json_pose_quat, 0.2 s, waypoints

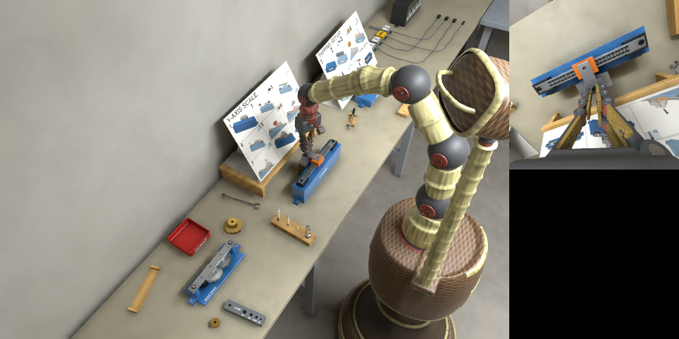R 554 -112 141, 1 -1 -100, 44 90 0, 7. Base. Camera 13 1050 1472, 38 -54 -75, -86 -51 -7
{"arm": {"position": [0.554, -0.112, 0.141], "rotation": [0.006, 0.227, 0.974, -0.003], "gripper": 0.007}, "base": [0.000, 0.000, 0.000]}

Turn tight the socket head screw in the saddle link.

{"arm": {"position": [0.551, -0.114, 0.141], "rotation": [0.007, 0.483, 0.876, -0.001], "gripper": 0.000}}
